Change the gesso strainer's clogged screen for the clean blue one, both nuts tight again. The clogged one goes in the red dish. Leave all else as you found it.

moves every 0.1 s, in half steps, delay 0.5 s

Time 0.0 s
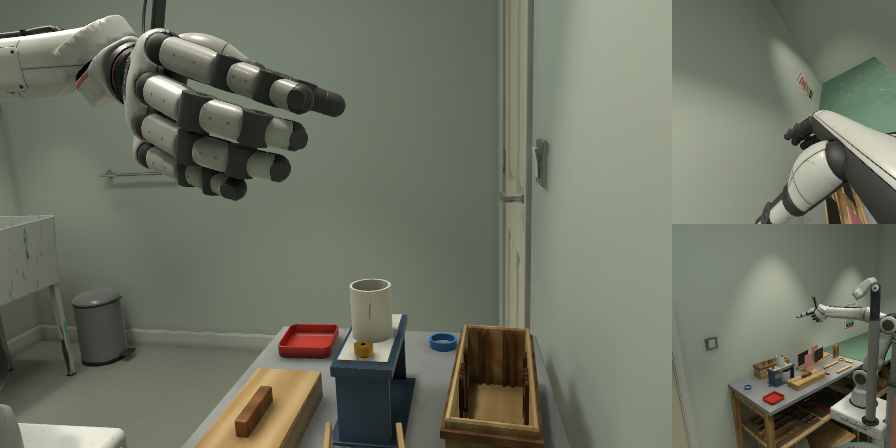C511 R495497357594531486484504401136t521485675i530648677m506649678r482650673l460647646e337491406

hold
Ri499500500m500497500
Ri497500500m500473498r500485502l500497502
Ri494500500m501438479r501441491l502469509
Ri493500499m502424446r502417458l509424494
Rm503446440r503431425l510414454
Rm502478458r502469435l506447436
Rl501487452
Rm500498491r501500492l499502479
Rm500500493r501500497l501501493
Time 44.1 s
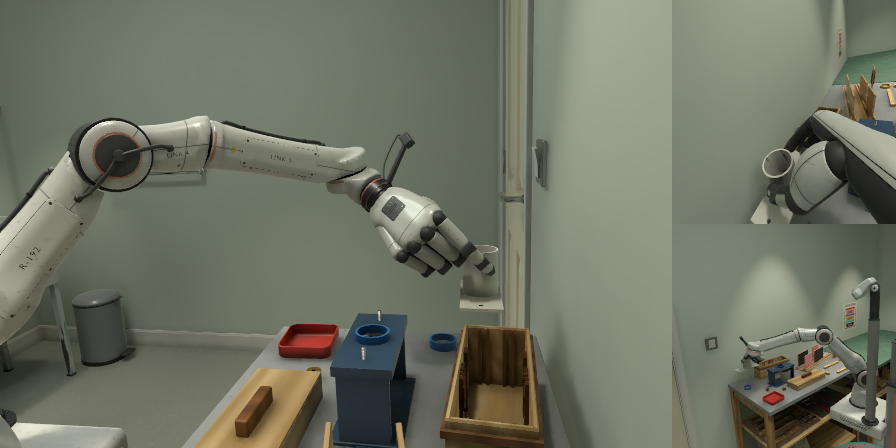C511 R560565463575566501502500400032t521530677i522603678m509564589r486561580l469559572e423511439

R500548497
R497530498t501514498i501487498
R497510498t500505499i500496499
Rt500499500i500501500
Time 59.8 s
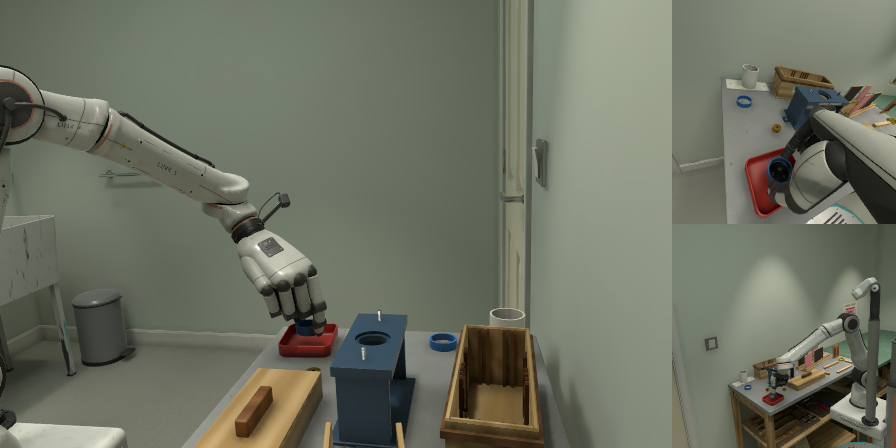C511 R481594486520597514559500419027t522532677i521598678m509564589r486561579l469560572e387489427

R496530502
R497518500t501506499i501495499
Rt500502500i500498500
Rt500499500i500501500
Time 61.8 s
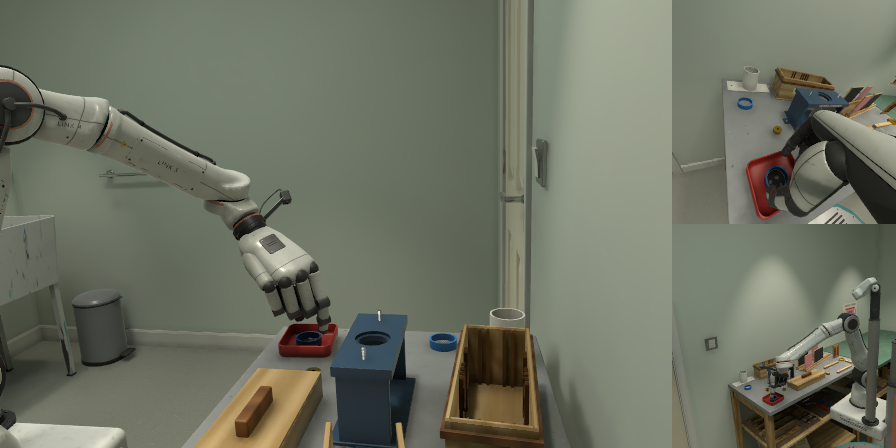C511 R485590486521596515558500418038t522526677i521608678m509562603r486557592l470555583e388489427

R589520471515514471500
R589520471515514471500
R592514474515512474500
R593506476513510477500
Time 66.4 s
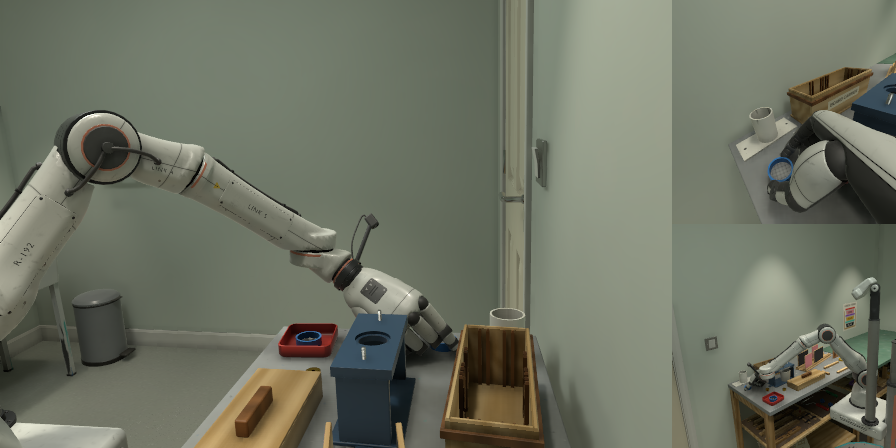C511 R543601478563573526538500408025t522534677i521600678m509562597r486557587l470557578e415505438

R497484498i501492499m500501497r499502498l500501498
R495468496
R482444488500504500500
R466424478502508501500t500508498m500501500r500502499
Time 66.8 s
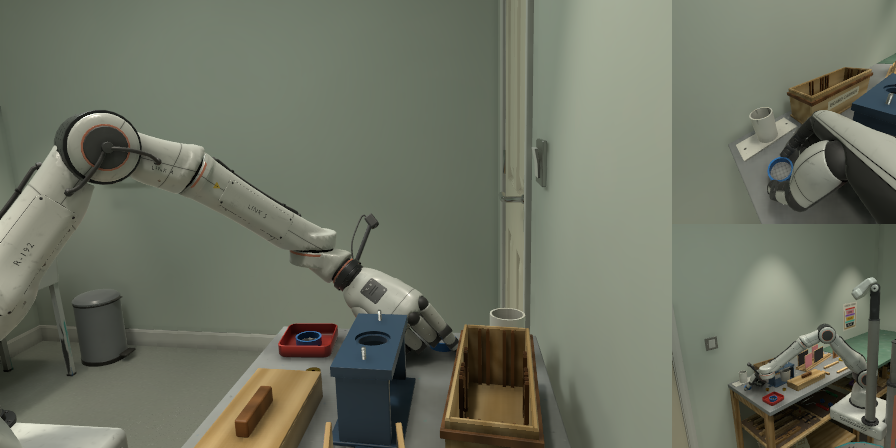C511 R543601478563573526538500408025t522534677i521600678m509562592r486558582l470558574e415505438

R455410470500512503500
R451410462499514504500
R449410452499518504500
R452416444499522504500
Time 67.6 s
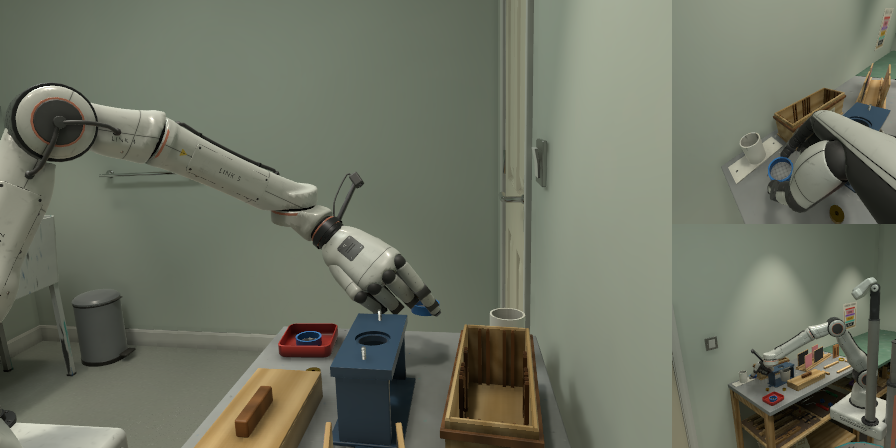C511 R531576468564575519527501404026t522534677i521600678m509564589r486561580l469559572e401494429

R460500405498536509500
R450508409498534506500
R445516418498528506500
R450520435499522504500
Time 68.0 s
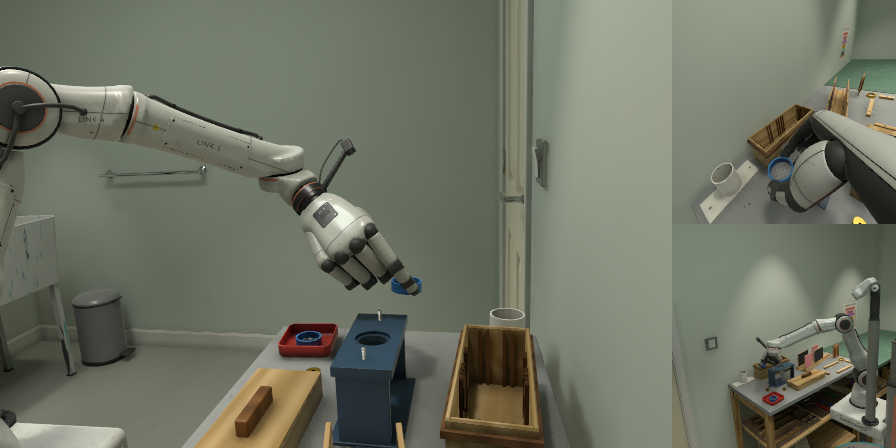C511 R522564451563577505506501400026t522534677i521600678m509564589r486561580l469559572e395490423

R469526462
R485524483499506502500
R495516493
hold
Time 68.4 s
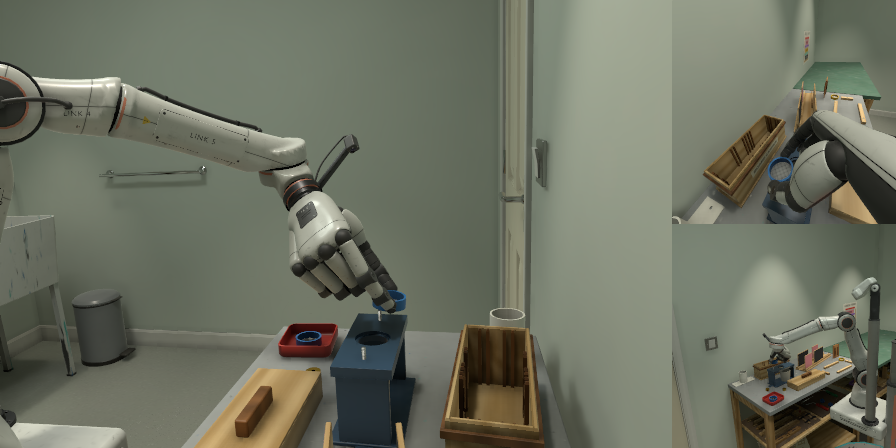C511 R512565432559580490483501402026t522534677i521600678m509564589r486561580l469559572e392488419

hold
hold
hold
R498504499500500503500
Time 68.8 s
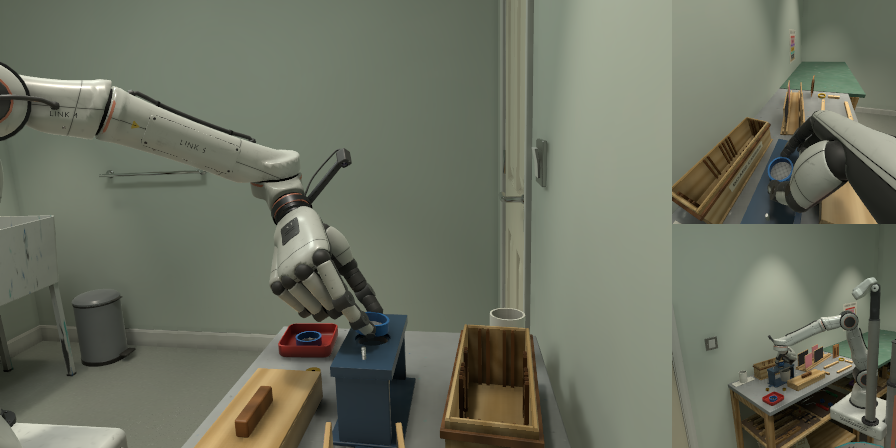C511 R508570427558581487477501403026t522534677i521600678m509564589r486561580l469559572e391488418

R497508500
R498508499
R498506499
R502504497
R504500498
R501500498499500494500
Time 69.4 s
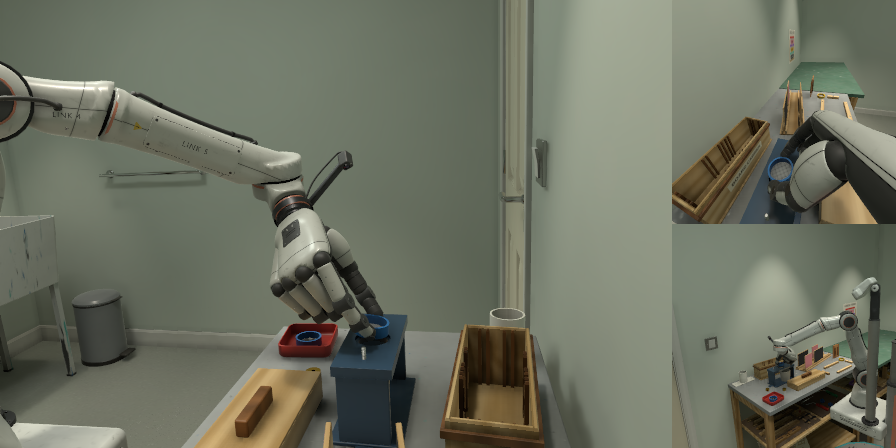C511 R508571427556581487477500403026t522534677i521600678m509564589r486561580l469559572e392488418

R496502499499500489500t501506499i501494499
R493500499497500490500t500502500i500498500
R497498498t500499500i500501500
Rt500499500i500501500
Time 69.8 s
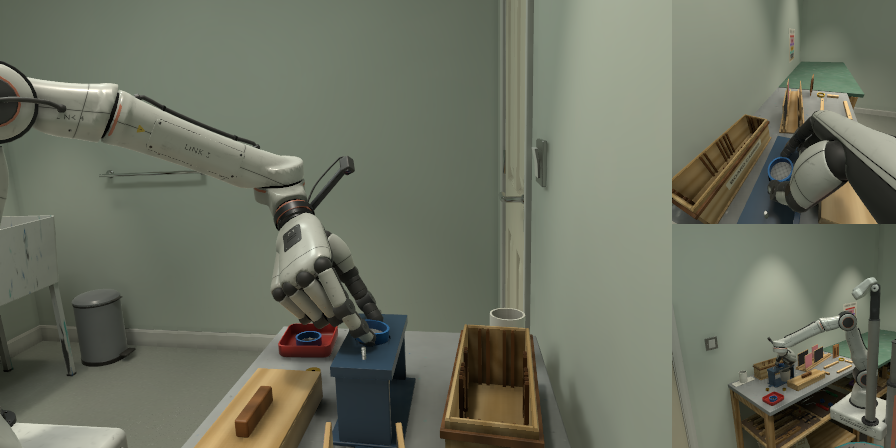C511 R508573427556581486477500403026t522534677i521600678m509564589r486561580l469559572e393489419

Rt500498500i500502500
R497496498t500498500i500502500
R497492498t500494500i500505500m500499502r500499502l500499502
R498490499i500503500m500499508r500500505
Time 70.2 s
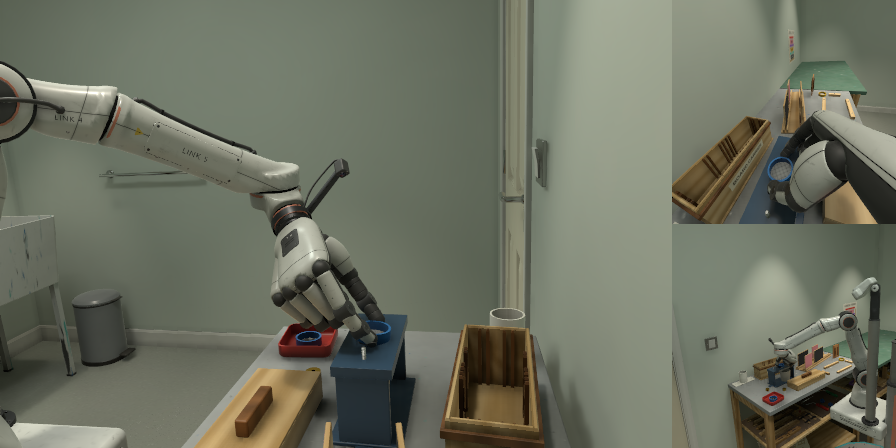C511 R508573427561578485477500403027t522534677i521601678m509564589r486561580l469559572e392488418

R498490499m500497511r500497508l501497507
Rm500498510r500499504l501499504
Rm500500507r500496506l501498507
Rm500501505r500497505l501499506
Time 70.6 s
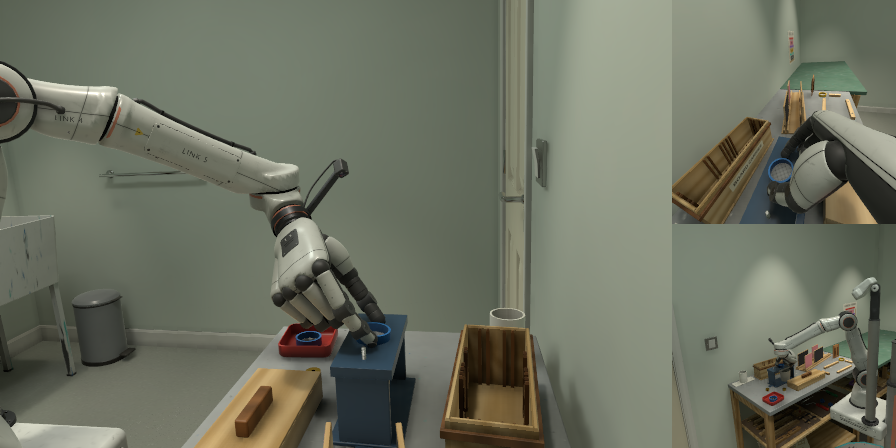C511 R508572427561578485477500403031t522531677i521603678m509564589r486561580l469559572e392488418

Rt499500500
Rr500500503
Rr500501502l500500501
R500496497
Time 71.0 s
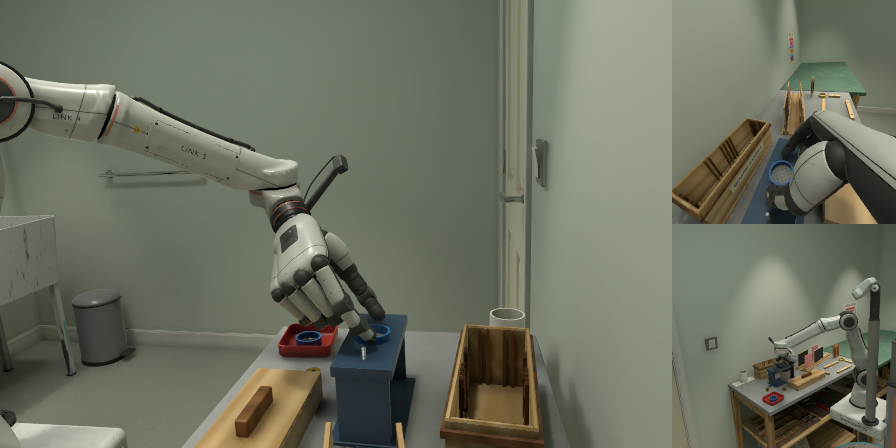C511 R508571427561578485477500403035t522527677i521606678m509561601r486559587l469557578e392488418

R501486498
R506474502t500499500i500501500
R529470515500496497500t500493500i500507500
R553474529499492494500t500491500i500509500
R569482545501490493500
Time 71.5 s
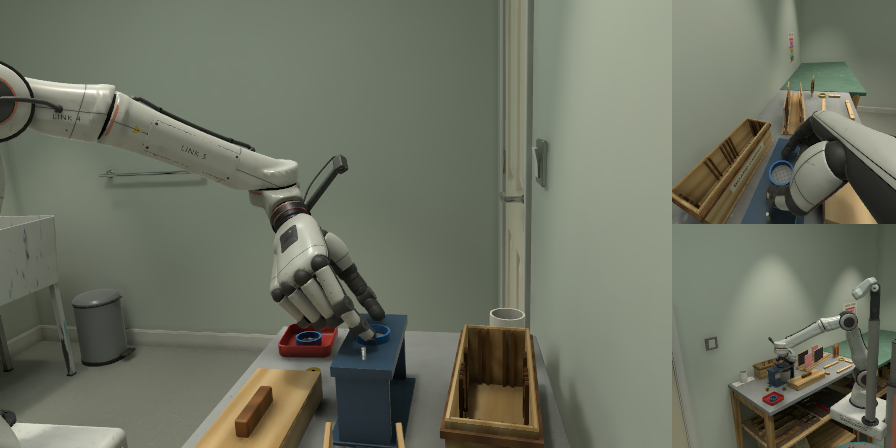C511 R508571427561578485477500403036t521527677i521606678m509562605r486556593l470556584e392488418

R577486558500488490500
R572496570500486487500
R567506576498482486500
R564518577498482486500
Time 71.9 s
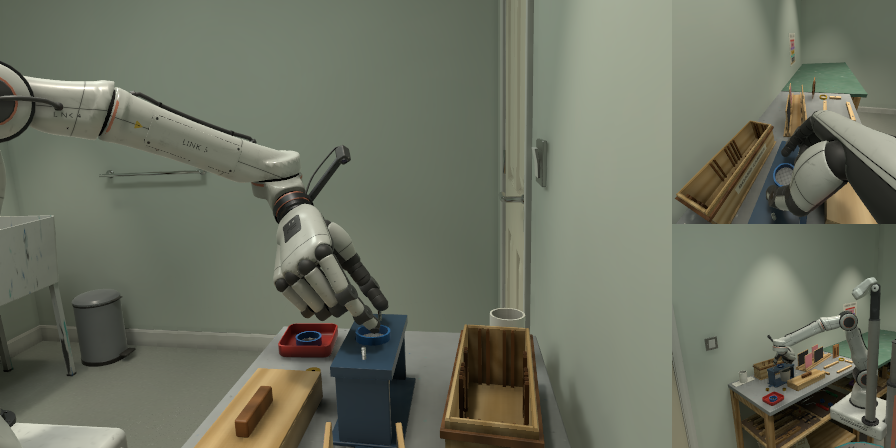C511 R513566430562577486479500402042t521523677i521610678m509562605r486557594l469556584e394489420

R565530572500482487500
R567542561502484488500
R573550550502486488500
R575556537500490490500
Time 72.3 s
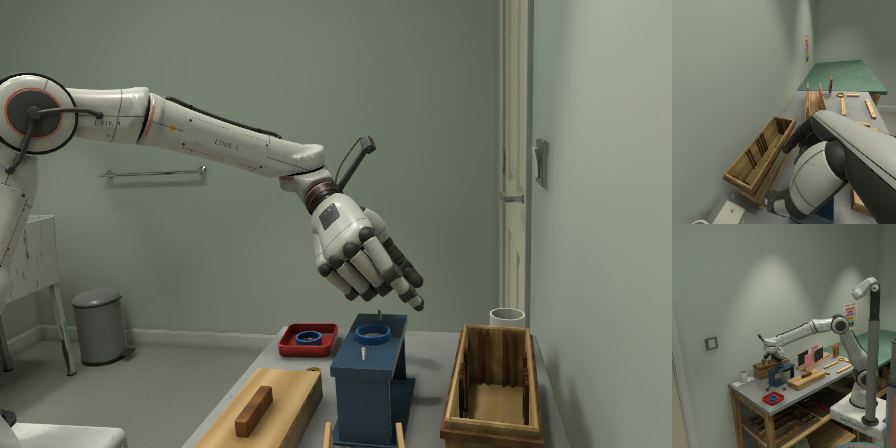C511 R529564443568573492487501401049t521518677i521615678m509562605r486557594l470556584e405495428

R570556525501492493500
R553544514
R532526505
R513510500
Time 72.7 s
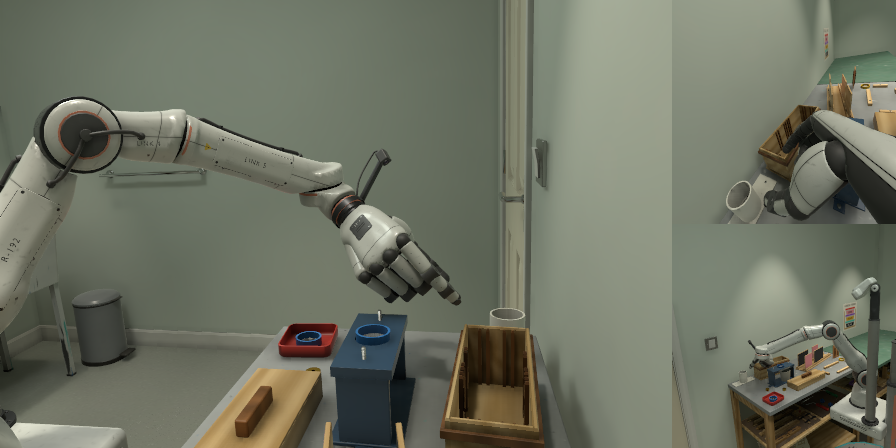C511 R545571458574567499498500400049t521518677i521615678m509562605r486557594l470556584e416504436

hold
R498496499
hold
R498498499
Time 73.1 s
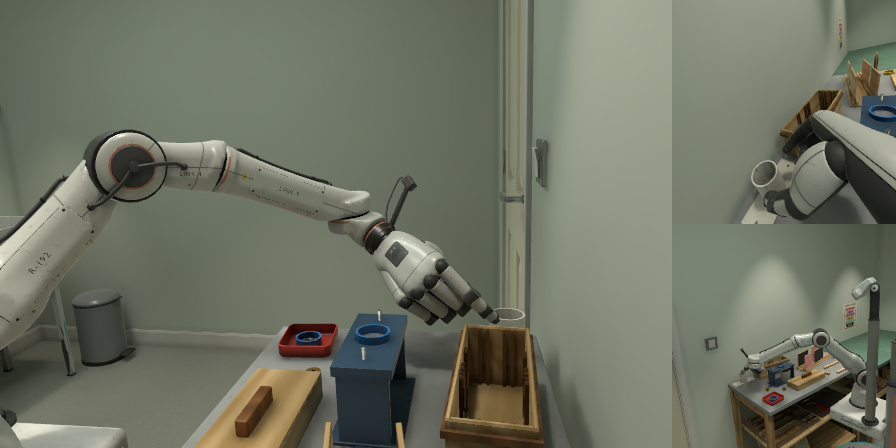C511 R559582463576565501502500400049t521518677i521615678m509562605r486557594l470556584e425514441

hold
hold
R504506498
R514514498500498500500
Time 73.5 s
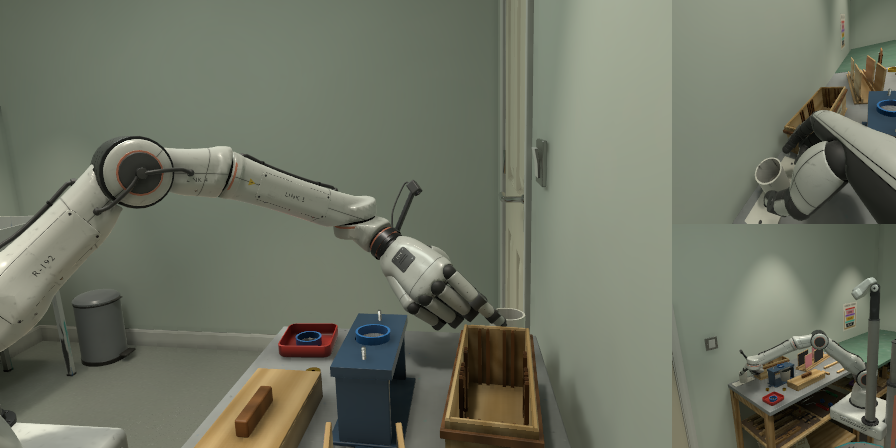C511 R560583463577564502503500400049t521518677i521615678m509562605r486557594l470556584e425514441

R521522499
R526524500t500506500i500498500
R523522500i500495500
R517516498
R508508499i500498500
R504502498t500507499i500494499m500500498r500501498l501500499
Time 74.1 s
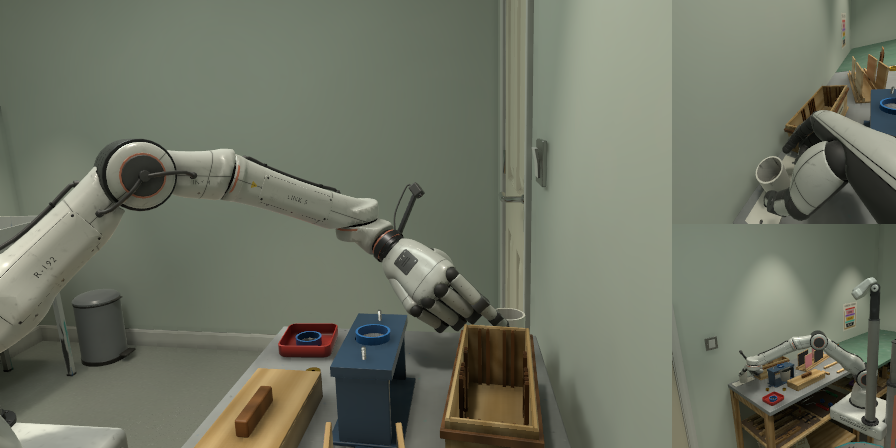C511 R563586463576565502503500400049t521518677i521615678m509562605r486557594l470556584e427517442

Rt500504500m500500501r500501500l501500500
Rt500508500i500490500m500500501r500500501
Rt501500500i500497500l500500501
Rt501506499i501494499m500500498r500500499l500500499
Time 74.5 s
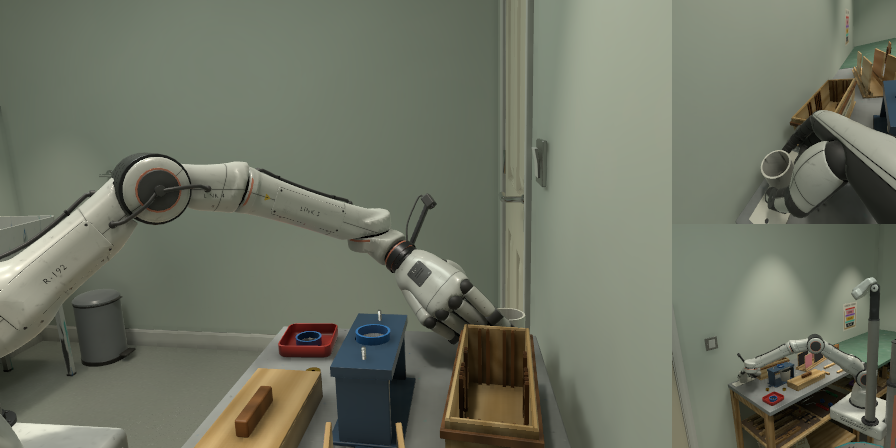C511 R568590464576565503503500400041t521524677i521611678m509562605r486557594l470556584e431521443

Rt501513498i501489498m500499495r500500496l500500496
Rt501518497i501485497l501501496
R498494499m500500495r500500496l501501496
R498482499t501518497i502483497m500500495r500500496l501501496
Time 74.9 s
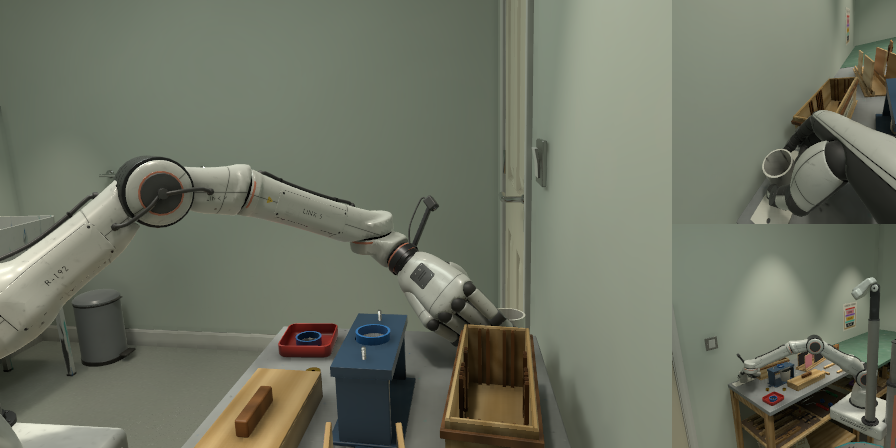C511 R568591464576564503503500400033t521529677i521604678m509562605r486557594l470556584e431522443

R496462499r500500496
R494434498m500500496r500501496l500501497
R491412498m500500496r500501496l500501497
R480398497
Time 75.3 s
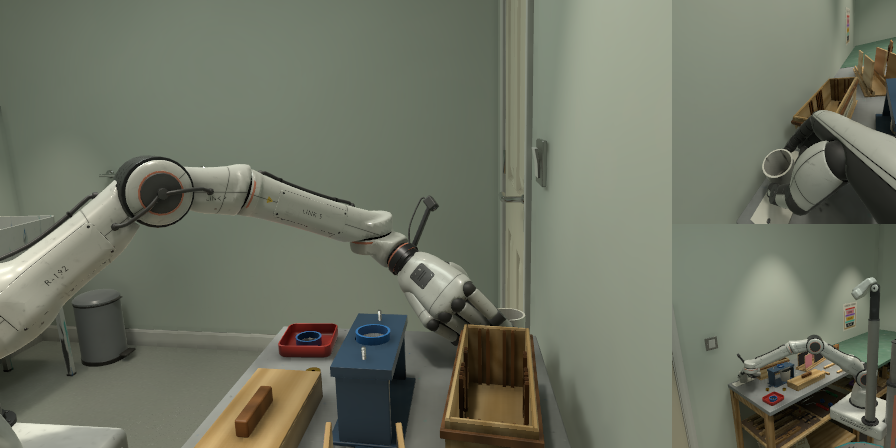C511 R568591464576564503503500400030t521530676i521603678m509561600r486557589l470556580e431522443

R465398495m500501496r499501496l500501497
R446406491500502497500
R428424484
R410450475500500497500m500502498r500502499l500501499
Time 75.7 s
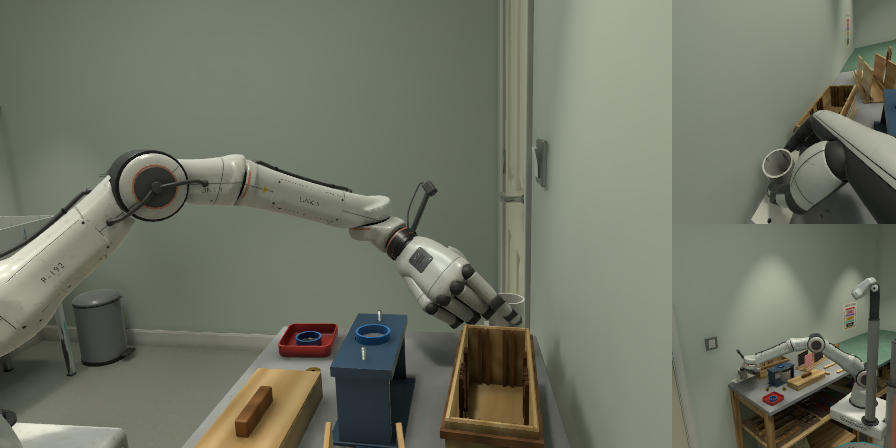C511 R567578464577564503504500400030t521531677i522604678m509561594r486558584l470558576e428517441

R400468462498500496500
R404480447498502496500
R410482434500502497500r499502499
R417484421500502497500
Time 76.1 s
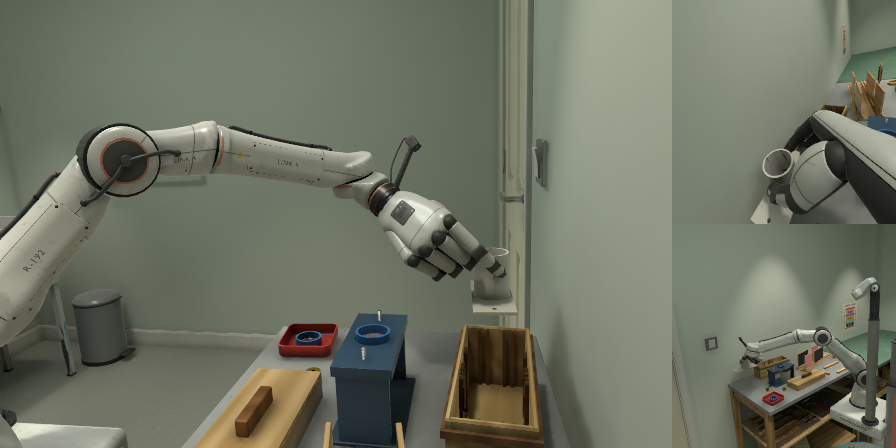C511 R556559462577564502503500400031t521531677i522604678m509562590r486558581l469559573e418506437

R419486415498502496500
R418494420
R415502427498502499500
R416510436498504499500
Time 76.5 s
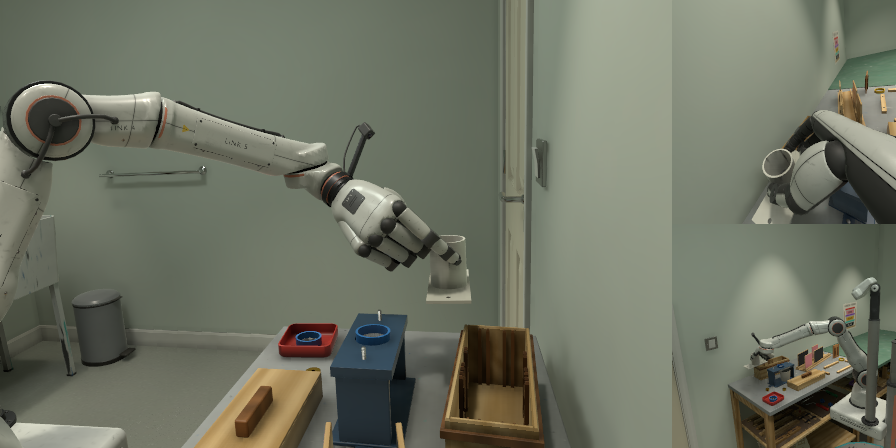C511 R536553452579561502503499400032t521531677i522604678m509564589r486560580l469560573e400492425

R419518444498504499500
R447524463
R474524482
R492516494
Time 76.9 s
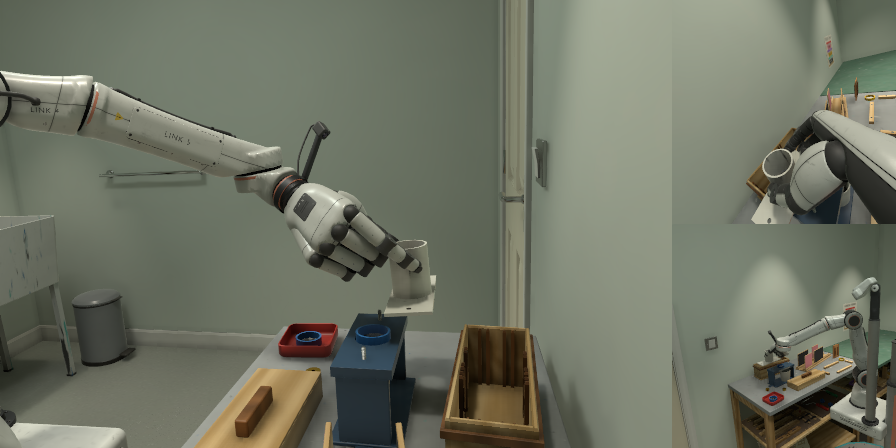C511 R519552435581558502504498400032t521531677i522604678m509564589r485561579l469560572e382485412

hold
R498500499500500500500
R498500499500500500500
hold
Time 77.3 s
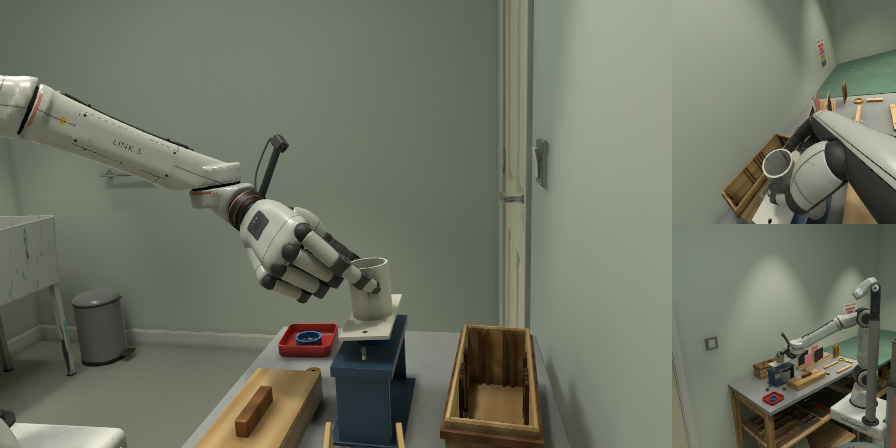C511 R507556427582557501502498400032t521531677i522604678m509564589r485561579l469560572e372484406

hold
Rt503517497
hold
R498500499501500498500
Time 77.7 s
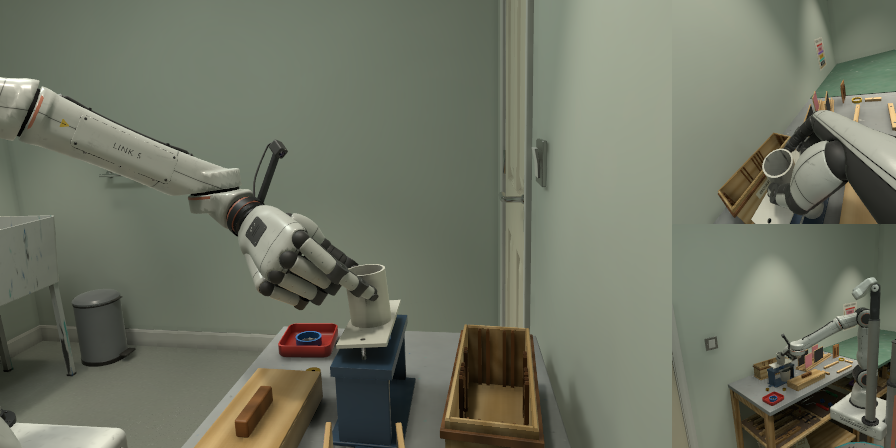C511 R506557427582558500502498400032t521531677i522604678m509564589r485561579l469560572e372484406

R498504499502502497500
R498508499
R500510497
R500508497
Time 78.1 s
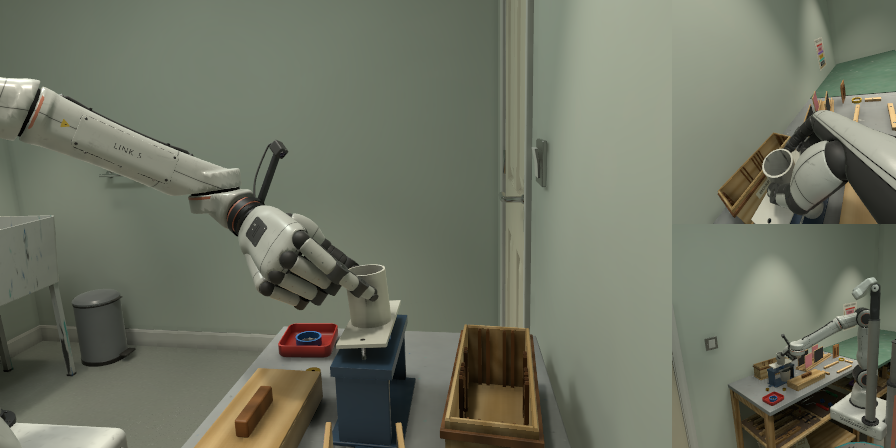C511 R506557427582558500502498400032t521531677i522603678m509564589r485561579l469560572e373484406

R498506499
R498506499502500501500
R501506498502500504500
R505506497501500508500
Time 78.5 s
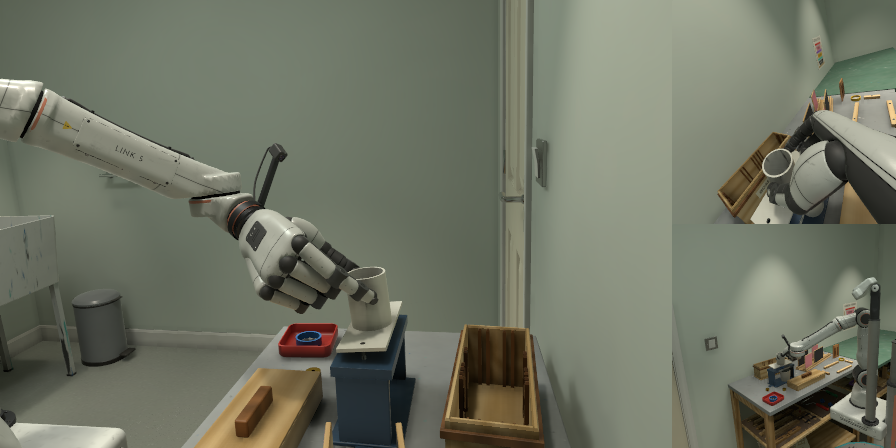C511 R506559427582557500501499400032t522531677i522603678m509564589r485561579l469560572e373484407

R507506495501500511500
R505506497503500510500
R502508497
R500506497502500501500
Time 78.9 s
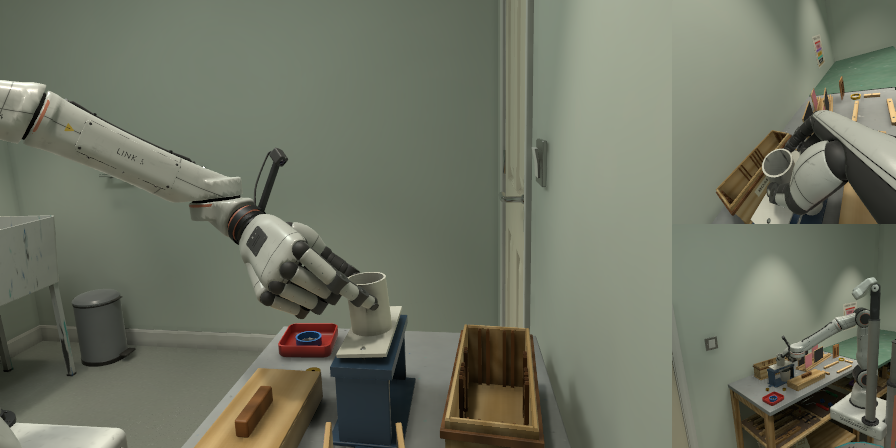C511 R507561427582558501501499400032t522531677i522603678m509564589r485561579l469560572e374484407

hold
R500498497
hold
hold
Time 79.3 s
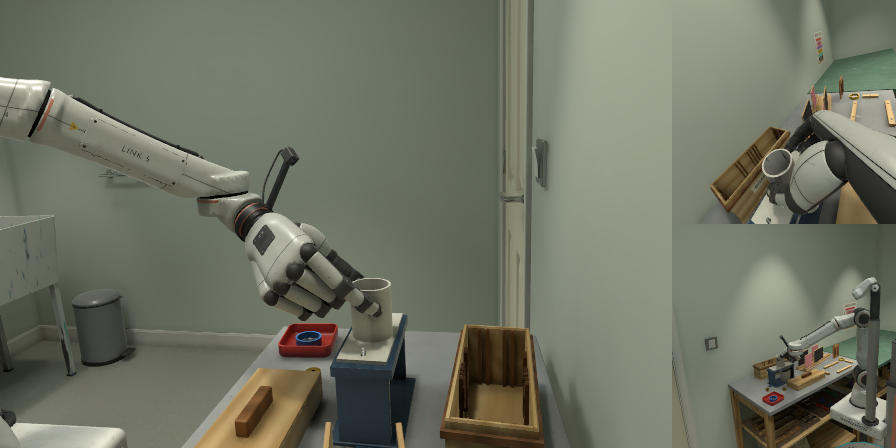C511 R508563427578563501501501400032t522531677i522603678m509564589r485561579l469560572e375484408

hold
hold
hold
R498500499t501511498i501489498
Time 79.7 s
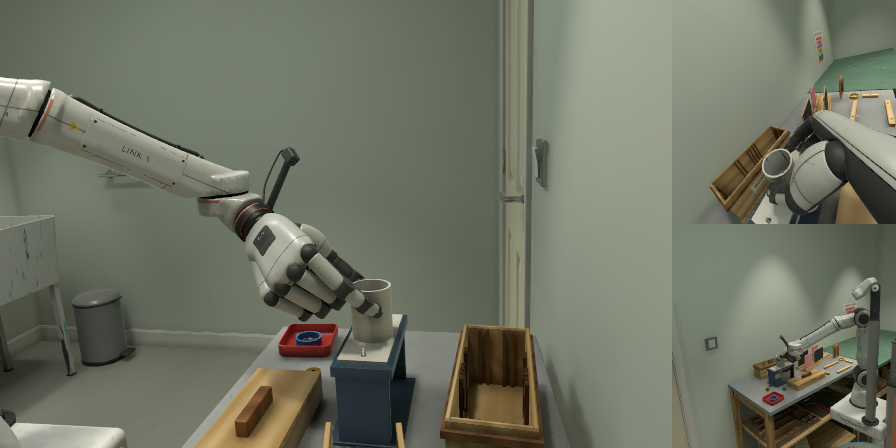C511 R508563427578563501501501400032t522531677i522603678m509564589r485561579l469560572e375484408

Rt500503500i500497500
Rt500499500i500501500
R497498498t500499500i500501500
R490488497t500498500i500502500
R478478498500498500500t500498500i500502500
R467474500498496503500t500492500i500507500m500499504r500499502l500499502
R460480499497494508500m500499508r500500505l501497507
R453494501493486515500t500495500i500504500m500499508r500498505l501498505
R449506506490480523500m500500509r500497509l501498507
R454516510489478527500m500499508r500498507l501499506
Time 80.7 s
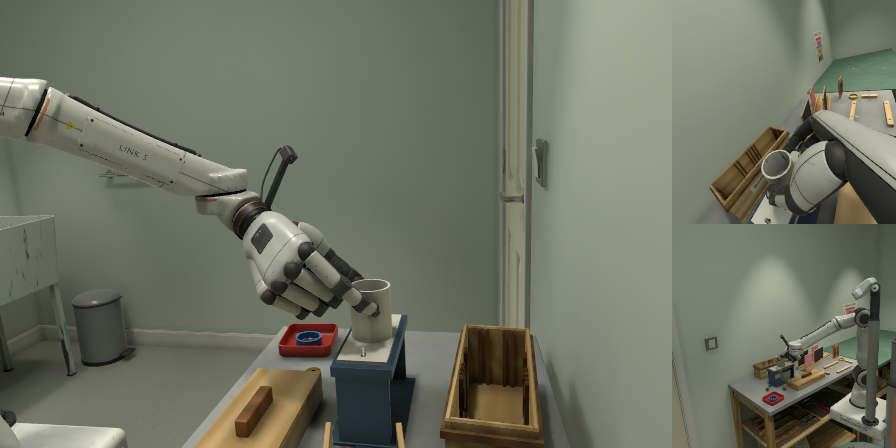C511 R506561427578563502502501400036t521527677i522606678m509564589r485561579l469560572e373484406

R466520514489478527500t500505500i500497500m500499507r500499508l501499506
R476524517489476527500i500495500l501499503
R482526519489476527500t500506500
R490528523487476526500t500505500i500495500
